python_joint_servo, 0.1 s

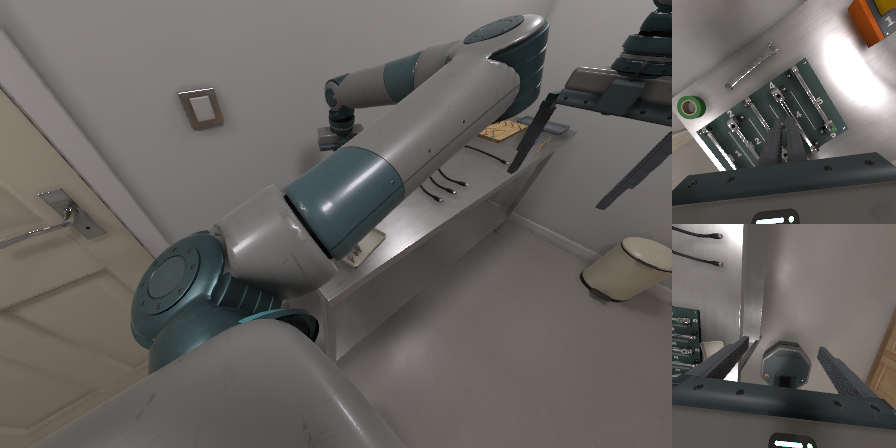R joints 118 -5 -97 58 -61 97 -117, 628 111 294, 0 0 -100, 0 -100 0, 128. L joints 113 -6 104 106 77 67 149, 504 588 118, 8 13 -99, 91 -42 2, 8. Torso joints 646. Camera 105 68 516, 43 59 -69, 81 -59 0
right.servo_j([2.065, -0.081, -1.698, 1.016, -1.067, 1.692, -2.043])
right.gripper.move(0.128)
left.servo_j([1.964, -0.106, 1.810, 1.842, 1.335, 1.172, 2.602])
left.gripper.move(0.008)
torso.move(0.646)

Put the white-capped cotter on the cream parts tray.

right.servo_j([2.064, -0.081, -1.698, 1.017, -1.068, 1.691, -2.042])
left.servo_j([1.981, -0.088, 1.847, 1.829, 1.222, 1.332, 2.696])
left.gripper.move(0.000)
